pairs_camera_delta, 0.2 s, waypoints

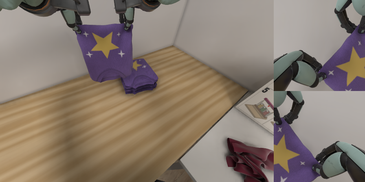R -35 -203 318, -21 32 92, -40 -89 22, 1, tips 14 35 103, 18 49 105, 3 49 105. L -166 -174 288, -10 29 95, 13 95 -28, 0, tips 14 -36 102, 17 -50 105, 4 -48 105. Base. Head -8 33. Camera 426, 4 -63 -78

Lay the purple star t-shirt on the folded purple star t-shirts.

R: position x=+11 y=+1 z=-1 grip=-1 thumb thumb_x=+5 thumb_y=+31 thumb_z=-19 index index_x=-3 index_y=-24 index_z=-12 middle middle_x=+1 middle_y=-12 middle_z=-6 | L: position x=+11 y=+1 z=-1 rotation rx=+0.1 ry=+0.0 rz=+0.0 thumb thumb_x=+4 thumb_y=-28 thumb_z=-17 index index_x=-1 index_y=+24 index_z=-13 middle middle_x=+1 middle_y=+11 middle_z=-5 | base forward=+0 left=+0 turn_left=+0.0
